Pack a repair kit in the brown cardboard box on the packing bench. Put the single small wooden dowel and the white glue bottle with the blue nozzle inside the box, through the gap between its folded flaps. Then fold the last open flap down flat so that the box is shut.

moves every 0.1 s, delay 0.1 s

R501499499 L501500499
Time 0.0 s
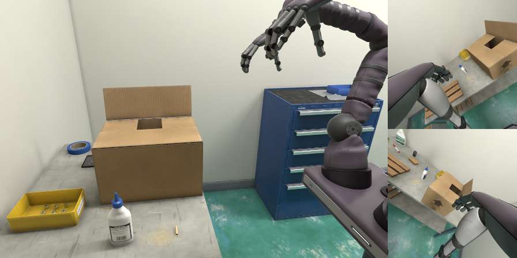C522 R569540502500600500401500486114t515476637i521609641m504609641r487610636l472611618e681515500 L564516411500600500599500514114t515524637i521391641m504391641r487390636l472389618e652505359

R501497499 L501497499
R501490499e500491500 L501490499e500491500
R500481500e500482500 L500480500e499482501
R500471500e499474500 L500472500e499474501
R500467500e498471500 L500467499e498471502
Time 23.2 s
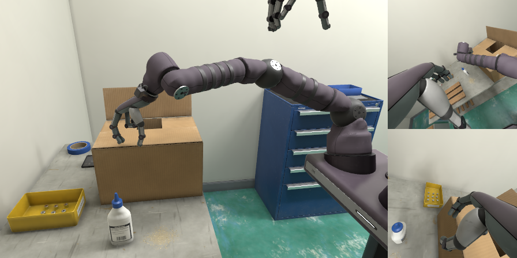C522 R451584428496599488406500535054t515506640i524574640m507576641r492532569l478532562e565539467 L564500411500600500599500514114t515524637i521391641m504391641r487390636l472389618e653490359

R497523443504476507500t500509499i500497499m500496499r500501498l500501498
R496524449504476508500t500500499i500501500m500501500r500500501l500500501
R496525458503477507500t500499500m500502500r500500501l500500501
R497523467502479507500
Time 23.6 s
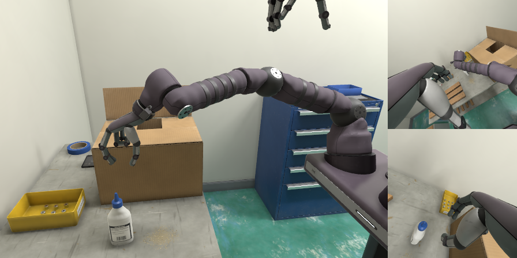C522 R450592409492599491401493509043t515514639i524571640m506572640r491533568l478532561e563545459 L564500411500600500599500514114t515524637i521391641m504391641r487390636l472389618e653490359

R498518477501483506500
R499513485500488504500i500501500
R500507492500493503500
hold
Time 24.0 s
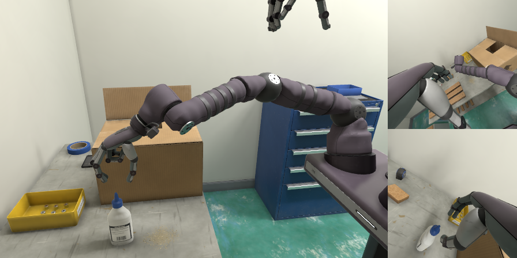C522 R448598400487599491402486488050t515510640i524574640m507575640r491532570l478532563e562548458 L564500411500600500599500514114t515524637i521391641m504391641r487390636l472389618e653490359

hold
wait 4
R501499501
hold
hold
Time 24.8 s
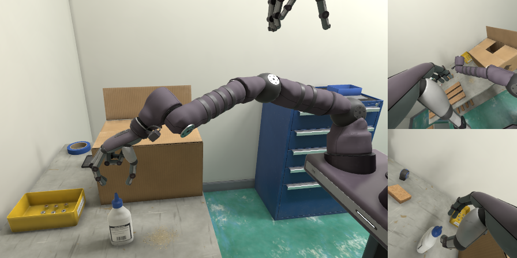C522 R448599399486599491402485485050t515510640i524575640m507575640r491532570l478532563e562549459 L564500411500600500599500514114t515524637i521391641m504391641r487390636l472389618e653490359

hold
R501508498
R500516495t500505500i500498500m500498500r500500499l500500499
R500524494t500503500i500497500m500497500r500499500l499500500
R500527495t500505500r500500499l500500499
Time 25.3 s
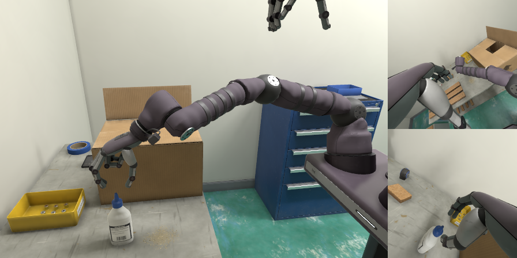C522 R448602398486599491402485485047t515512640i524574640m506574640r491532570l478532562e562550458 L564500411500600500599500514114t515524637i521391641m504391641r487390636l472389618e653490359

R500526497t500500499r500500501l500500501e496516499
R501525499t500503499i500498499m500498499r500500499l500500499
R501522500t500498500i500499500m500499500r500500501l500500501
R502517500
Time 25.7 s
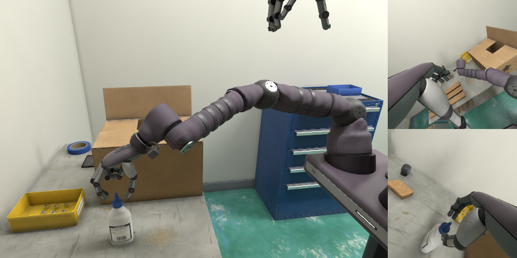C522 R447612397486599491402485485041t515514639i524571640m506571640r491532569l478532562e560555458 L564500411500600500599500514114t515524637i521391641m504391641r487390636l472389618e652490359

R502511500i500501501m500501501
hold
R501501501
hold
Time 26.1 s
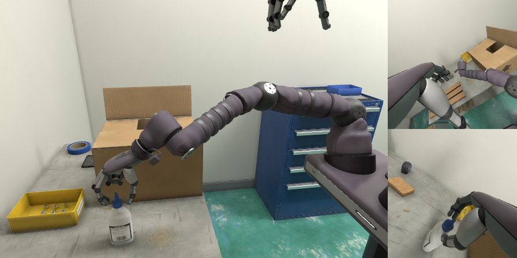C522 R447615397486599491402485485044t515512640i524572641m506572641r491532570l478532563e560556458 L564500411500600500599500514114t515524637i521391641m504391641r487390636l472389618e652490359

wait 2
Rt500505500i500495500m500495500
hold
Rt500505500i500494500m500495500
Rt500504500i500494500m500495500
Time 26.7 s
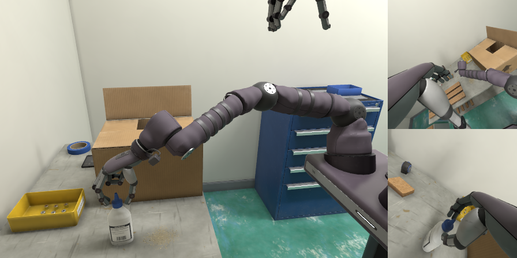C522 R447615397486599491402485485037t515516640i524568641m506568641r491532570l478532563e560556458 L564500411500600500599500514114t515524637i521391641m504391641r487390636l472389618e652490359

Rt500504500i500495500m500495500
Rt500504500i500494500m500495500
Rt500504500i500494500m500495500
Rt500504500i500499500m500495500
